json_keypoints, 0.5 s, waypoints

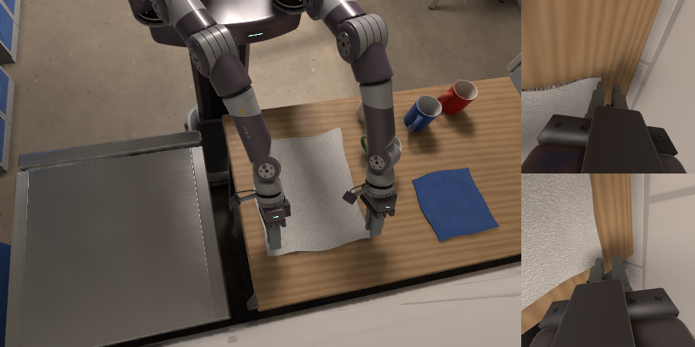R 711 18 88, 66 1 -75, 75 0 66, 19. L 726 294 82, 59 0 -80, 80 -1 59, 17. Camera 875 -119 987, -37 14 -92, 20 98 7
{"right": {"points": [631.4, 16.9, 177.3, 696.7, 18.4, 74.8, 725.6, 18.5, 100.5]}, "left": {"points": [654.3, 293.6, 178.8, 740.3, 294.1, 93.1, 710.7, 294.3, 71.3]}}

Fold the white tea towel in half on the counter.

{"right": {"points": [597.9, 21.3, 203.3, 619.5, 31.0, 81.6, 676.0, 29.8, 107.4]}, "left": {"points": [611.2, 281.4, 205.2, 683.5, 282.2, 104.6, 626.0, 282.2, 82.2]}}
